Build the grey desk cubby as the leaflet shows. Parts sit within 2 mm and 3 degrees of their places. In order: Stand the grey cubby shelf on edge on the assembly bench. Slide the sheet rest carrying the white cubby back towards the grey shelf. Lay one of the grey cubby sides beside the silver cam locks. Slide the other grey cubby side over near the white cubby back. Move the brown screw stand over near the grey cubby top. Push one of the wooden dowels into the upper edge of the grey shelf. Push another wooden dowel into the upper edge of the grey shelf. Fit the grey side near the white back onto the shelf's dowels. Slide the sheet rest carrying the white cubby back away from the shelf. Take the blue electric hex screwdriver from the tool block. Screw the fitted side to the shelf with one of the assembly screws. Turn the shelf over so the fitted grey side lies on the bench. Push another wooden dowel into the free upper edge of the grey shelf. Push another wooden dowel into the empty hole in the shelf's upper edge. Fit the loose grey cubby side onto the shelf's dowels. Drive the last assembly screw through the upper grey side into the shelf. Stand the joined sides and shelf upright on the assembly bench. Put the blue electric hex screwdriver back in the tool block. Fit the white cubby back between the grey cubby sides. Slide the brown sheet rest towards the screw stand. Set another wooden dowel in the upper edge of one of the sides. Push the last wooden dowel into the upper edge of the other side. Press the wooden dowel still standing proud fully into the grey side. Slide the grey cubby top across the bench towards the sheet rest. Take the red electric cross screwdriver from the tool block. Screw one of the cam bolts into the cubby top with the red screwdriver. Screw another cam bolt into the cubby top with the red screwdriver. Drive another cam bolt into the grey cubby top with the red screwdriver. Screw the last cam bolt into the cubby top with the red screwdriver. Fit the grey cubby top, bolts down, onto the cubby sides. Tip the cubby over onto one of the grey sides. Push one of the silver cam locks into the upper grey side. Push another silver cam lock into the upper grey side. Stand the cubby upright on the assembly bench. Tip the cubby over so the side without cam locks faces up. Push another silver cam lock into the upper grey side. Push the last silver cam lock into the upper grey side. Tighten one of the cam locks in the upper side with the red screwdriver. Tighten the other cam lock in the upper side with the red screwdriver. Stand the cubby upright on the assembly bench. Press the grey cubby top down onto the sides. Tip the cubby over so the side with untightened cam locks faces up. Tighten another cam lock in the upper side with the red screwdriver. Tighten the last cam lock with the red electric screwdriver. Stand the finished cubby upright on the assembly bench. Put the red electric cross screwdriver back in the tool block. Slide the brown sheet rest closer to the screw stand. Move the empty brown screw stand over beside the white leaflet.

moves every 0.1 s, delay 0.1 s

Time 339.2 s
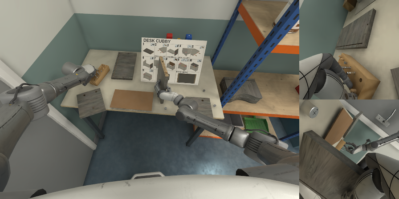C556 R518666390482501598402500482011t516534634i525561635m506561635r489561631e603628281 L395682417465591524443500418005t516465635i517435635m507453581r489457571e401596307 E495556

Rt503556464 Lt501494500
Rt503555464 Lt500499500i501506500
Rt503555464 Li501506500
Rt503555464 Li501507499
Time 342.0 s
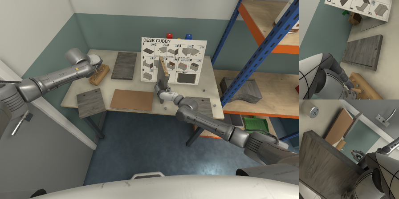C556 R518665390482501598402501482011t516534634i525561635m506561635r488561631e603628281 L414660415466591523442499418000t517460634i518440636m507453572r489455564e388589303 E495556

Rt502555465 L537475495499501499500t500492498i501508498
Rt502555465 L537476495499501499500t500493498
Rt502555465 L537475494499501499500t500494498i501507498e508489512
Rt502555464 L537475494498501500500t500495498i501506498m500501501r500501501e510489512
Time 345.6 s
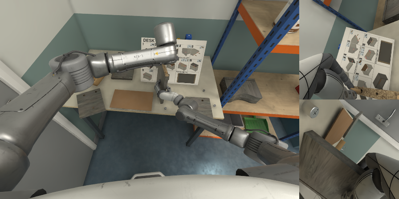C556 R518666389482501598402500482011t516534634i525561635m506561635r489561631e602628281 L518623402468591525436499423000t517460634i518440636m507452573r489455565e441579325 E495556

Rt501555464 Lt500494499
Rt501555464 Lt500494499
Rt501555464 L500499498t500494499
Rt501555464 Lt500494498
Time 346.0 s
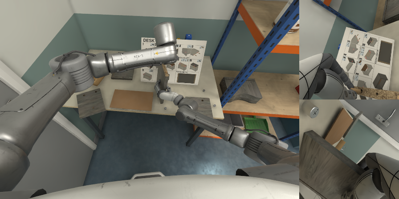C556 R518666389482501598402500482011t516534634i525561635m506561635r489561631e602628281 L518623402468591525436499423000t517460635i518440636m507452573r489455565e441579325 E495556

Rt501555464 L500500498t500495498
Rt501555464 L499501498t500495498
Rt501555464 L499502498t499495498
Rt501555464 L499502499t500494499
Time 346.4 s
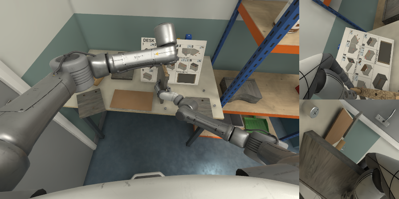C556 R518666389482501598402500482011t516534634i525561635m506561635r489561631e602628281 L518624401468591525436499423000t517460634i518440636m507452573r489455565e441579325 E495556

Rt501555464 L499502499t500494499
Rt501555464 L499502499t500494499
Rt501555464i494465478 Lt500494498
Rt501555464 Lt500494498
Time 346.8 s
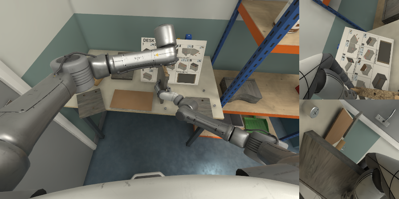C556 R518666390482501598402500482011t516534634i525561635m506561635r489561631e602628281 L518625402468591525436499423000t517460635i517440636m507452573r489455565e441579325 E495556

Rt501555464r500493498 L499500498t500495498
Rt501555464 Lt500495498
Rt501555464 Lt499495498
Rt501555464r500492497 Lt499494498i501506498
Rt501555464 Lt500496499i501505499
Rt501556464 Lt500499500i500501500
Rt501556464 Lt500501500i500499500
Rt501556464
Rt501555464r501492497 Lt500501500i500499500
Rt501555464 L499499499t500501500i500499500
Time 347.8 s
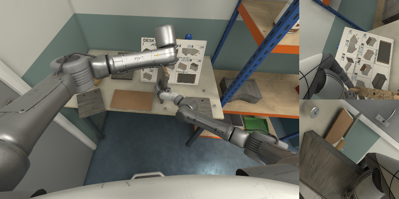C556 R518666389482500598402500482011t516534634i524561635m506561635r488561632e602628281 L518625401468591525436499423000t517461634i517438636m507452573r489455565e441580325 E495556

Rt501555464 Lt500503500i500497500
Rt501556465
Rt501556465 Lm500500502r500501502
Rt501555464 Lr500501504
Rt501556464 Lm500500502r500501505
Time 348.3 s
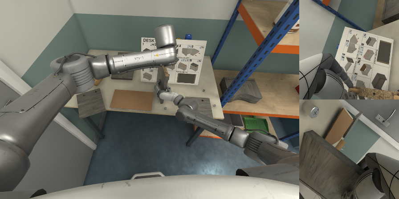C556 R518666389482500598402500482011t516534634i524561635m506561635r489561632e602628281 L518625401468591525436499423004t516464634i517435636m507452574r489456566e441580325 E495556

Rt501556465 Li499500499m500500502
Rt501556465 L499498499m499500502r500500503
Rt501556465i494465479 L499492499m499500502
Rt501556465 L500486499m500500502
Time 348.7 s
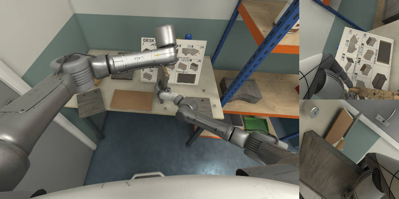C556 R518666389482500598402500482011t516534634i525561635m506561635r489561632e602628281 L518625401468591525436499423004t516464634i517436635m507452577r489457571e441580325 E495556

Rt501556465 L502486502m500500502
Rt501556465 L504491505m500500502
Rt501556465 L505496506
Rt501556465 L504499504
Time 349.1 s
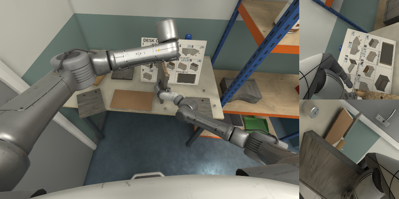C556 R518666390482500598402500482011t516534634i525561635m506561635r489561632e602628281 L520620403468591525436499423004t516464634i517435635m507453579r489456571e443577326 E495556

Rt501556465 L502503502e506497501
Rt501556465 L500507500
Rt501556465 L499508499
Rt501556465 L499509498
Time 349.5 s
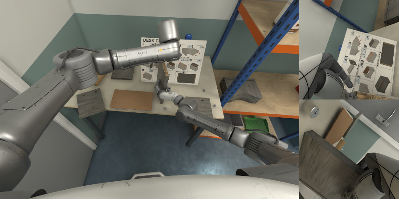C556 R518666390482500598402500482011t516534634i525561635m506561635r489561632e602628281 L521622404468591525436499423004t516464634i517435635m507452580r489456571e445576326 E495556

Rt501556465 L499511498t500499500
Rt501556465 L498514499
Rt501556465 L498517499
Rt501556465 L498519499
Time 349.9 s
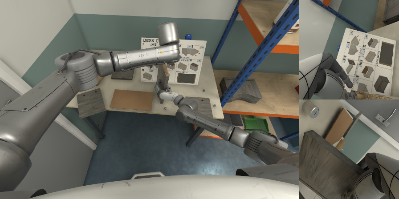C556 R518666390482500598402500482011t516534634i525561635m506561635r489560632e602627282 L521624405468591525436499423003t516463634i517435635m507452580r489456571e445578326 E495556

Rt501556465 L498520499
Rt501556465m500484492 L498521500
Rt501556465 L497521500t500502501
Rt501556465m499486493 L496520500
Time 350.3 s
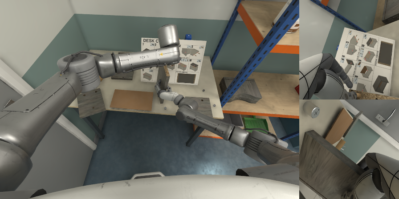C556 R518666391483500598402500483011t516534634i525561635m508561635r489560631e602627283 L521626405468591526436499423002t517462633i517435635m507452580r489456571e446579327 E495556

Rt501556465m497488494 Lt499503502
Rt501556465
Rt501556465m498486493
Rt501556465 Lt499503502
Rt501556465
Rt501556464m499485492 Lt499504501
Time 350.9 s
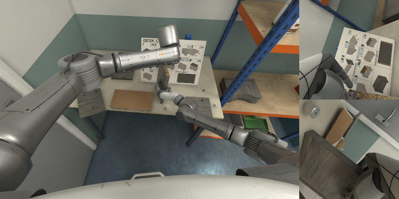C556 R518666391483500598402500483011t516534634i525561635m507561635r489560631e602627284 L521626406467591525436498423002t516462634i517435635m507452580r489456571e447579327 E495556

Rt501556464r500492497 Lt499504501
Rt501556465m498486493 L496520499
Rt501556465m497487494 L496521499t499504502
Rt501556464m497487493
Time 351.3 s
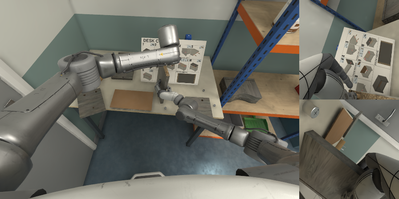C556 R518666391482500598402500482011t516534634i525561635m508561635r489560632e602627284 L521627406467591525436498423003t516463634i517435635m507452580r489456571e447579327 E495556

Rt501556464m498486492 L496521499
Rt501556464
Rt501556464m499485492
Rt501556465 L496521500
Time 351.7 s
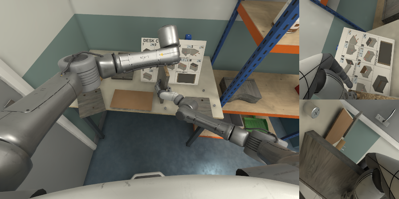C556 R518666391482500598402500482011t516534634i525561635m506561635r489560632e602627284 L521627406467591526436498423002t516462634i517435635m507452580r489456571e447579327 E495556

Rt501556464 Lt499506501
Rt501556465
Rt501556465m498486493
Rt501556464 L496518499t499505502
Rt501556464 L496509499
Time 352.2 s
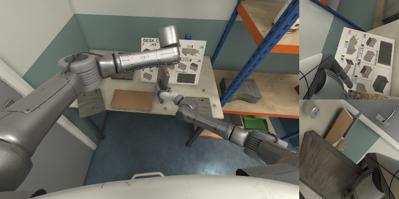C556 R518666391482500598402500482011t516534634i525561635m507561635r489560632e602627284 L521627406467591525436498423004t516464634i517435635m507452580r489456571e447579327 E495556

Rt501556465m500485492 L496498499
Rt501556464r500491496 L497488499t499505502
Rt501556464 L498477499
Rt501556464m498486493 L499470498t500498499
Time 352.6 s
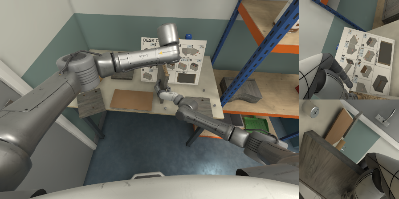C556 R518665390482500598402500482011t516534634i525561635m508561635r489560632e602628281 L520625405468591524436498423007t515467636i517435635m507452580r489456571e445578326 E495556

Rt501556464m497487493 L499471497t501496498e499482506
Rt501556464 L499482498e500487504
Rt501556464m498486493 L498493499t500498499
Rt501556464m499485492 Lt500499500
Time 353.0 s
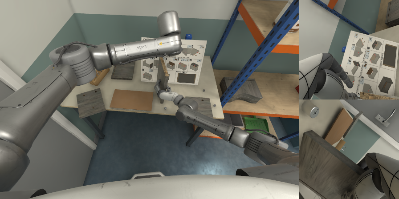C556 R518665389482500598402500482011t516534634i525561635m507561635r488560632e602628281 L520615404468591525436499423005t516465634i517435635m507452580r489456571e444572327 E495556

Rt501556464
Rt501556464m498486493
Rt501556464 Lt499506501i500492502m500500506r500501501
Rt501556464 Lt496520503i499476503m499497524r500502516
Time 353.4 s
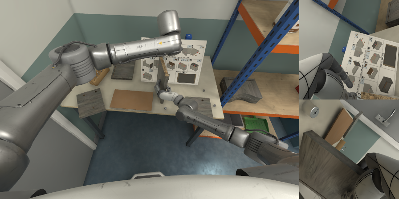C556 R518666389482500598402500482011t516534634i525561635m508561635r488560632e602628281 L520615404468591525436499423004t516464634i517435635m507453580r489456571e444572327 E495556

Rt501556464 Lt494536501i505465502m498473546r499487544
Rt501556464 Lt494539498i505463498m499448548r498454557
Rt501556465 Lt496527496i506475496m501440529r499438542
Rt501556465 Li505488497m502465508r501446516
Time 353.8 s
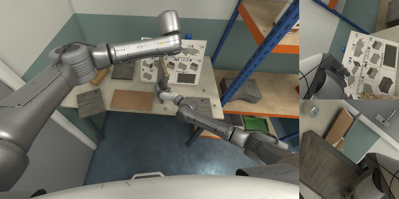C556 R518666389482500598402500482011t516534634i525561635m508561635r488560632e602628281 L520615404468591525436499423080t510502635i521395637m505417633r488431626e444572327 E495556

Rt501556465 Lm501481500r501472501
Rt501556465i494466480 Lr501486498
Rt501556465 L496499497500501501500t501496500i501498499m500503500r500500499
Rt501556465 L484497490499505504500t501493501i500502500m500511500r500506499
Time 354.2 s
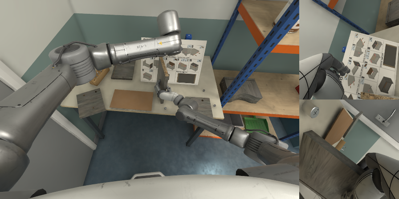C556 R518666389482500598402500482011t516534634i525561635m508561635r488560632e602628281 L520615404468591525436499423104t509510633i525391636m506388636r489389632e444572327 E495556

Rt501556465r501490496 L470494483499509507500t502490501i500505500m500511500r500510500
Rt501556465 L457492477498512509500t502490500i500506499m500510500r500510500
Rt501556465 L451491474497515511500t502490500m500509500r500511500
Rt502556465m497485493 L449491473497516512500t502491500m500511500r500511500
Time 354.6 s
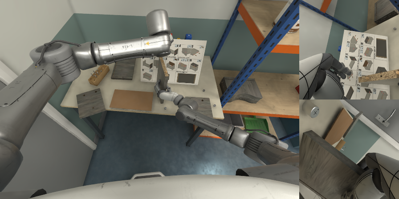C556 R518666389482500598402500482011t516534634i525561635m508561635r489561632e602628281 L508612397463588528427491433080t511497634i524400638m506402635r489401632e432571327 E495556

Rt502556465 L449491472497516512500t502491500i500502499m500511500r500511500e449484492
Rt502556464m498485492 L449491472497515512500t502490500i500506500m500511500r500511500e451481490
Rt502556465m500484492 L449491472497515512500t502490500i500509500m500505500r500505500e451478487
Rt501556465 L450492472497516512500t501497500i500510500m500504500r500505500e455480485
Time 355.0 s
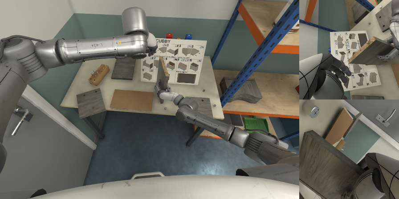C556 R518666389482500598402500482011t516534634i525561635m506561635r489560632e603627281 L487609386456582536416476451060t513486634i525404636m506416636r489415632e410565324 E495556

Rt501556465 L450493472497516512500t500497500i500510500
Rt501556464m498485492 L453497474497515512500t500501500i500501500m500501500r500502500
Rt502556465 L456502476499515512500t500495500i500499500m500502500
Rt502556465 L461509479500516512500t500499500i500502500m500501500
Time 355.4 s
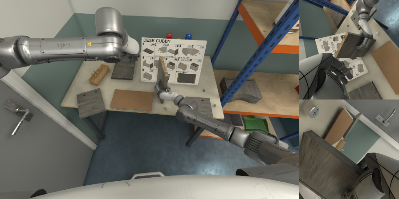C556 R518665390482500598402500482011t516534634i525561635m508561635r489561632e603627281 L468606376452576544412461472051t513483634i525413636m506418635r489418632e392558316 E495556

Rt502556465 L466515482501516512500t500498500i500505500
Rt502556465 L470521484502516512500
Rt502556465 L473526485503515513500t500498500i500501500
Rt502556465 L474532484504514513500t500499500i500502500
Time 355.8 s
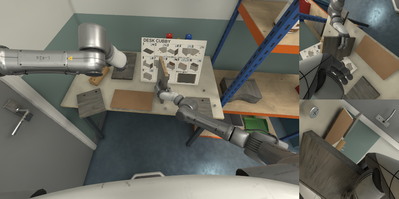C556 R518665390482500598402501482011t516534634i525561635m508561635r489561632e603627281 L455613370452566558416447491047t513481634i525416636m506419635r489418632e380557308 E495556

Rt502556465 L475538483504512514500
Rt502556465 L476544482504511516500
Rt502556465 L478547482504510517500
Rt502556465 L479550481504509517500e499525492
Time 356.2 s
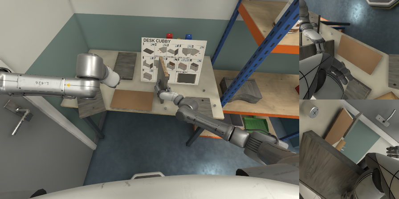C556 R518665390482500598402501482011t516534634i525561635m508561635r489561632e603627282 L445629364450552570428430501045t514480634i524418636m506419635r489418632e375564301 E495556

Rt502556465 L479551481504508517500e501527492
Rt502556465 L478552481504508517500
Rt502556465 L479551481503508517500
Rt502556465 L478551481503508517500
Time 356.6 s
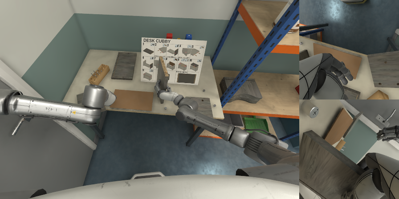C556 R518666390482500598402501482011t516534634i525561635m508561635r489561632e603627282 L435650356448536578447415504045t514480634i524418636m506419635r489418632e374575297 E495556

Rt502556465 L478551481504508517500
Rt502556465 L478551481504508517500
Rt502556465 L478551481504508517500e509530490
Rt502556465 L478551482504508516500e511528491
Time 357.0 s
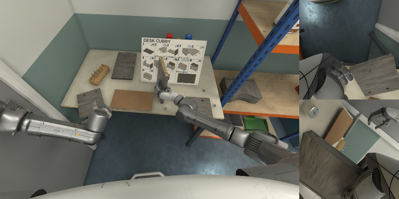C556 R518666390482500598402501482011t516534634i525561635m508561635r489561632e603627282 L426670349451519585471405504045t514480634i524418636m506419635r489418632e376589292 E495556

Rt502556465r500489495 L480548483503508516500
Rt502556465 L481543484503507514500
Rt502556465i494467480 L484537485502506512500
Rt502556465r500490495 L487528488501504509500
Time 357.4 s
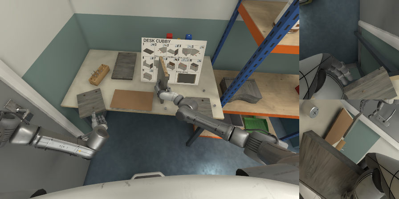C556 R518666390482500598402501482011t516534634i525561635m508561635r489560632e603627282 L418689343458504591492400501045t514480634i524418636m506419635r489418632e381600288 E495556

Rt502556465 L492519492501503507500
Rt502556465 L496509496
Rt502556465 L499503498
Rt502556465
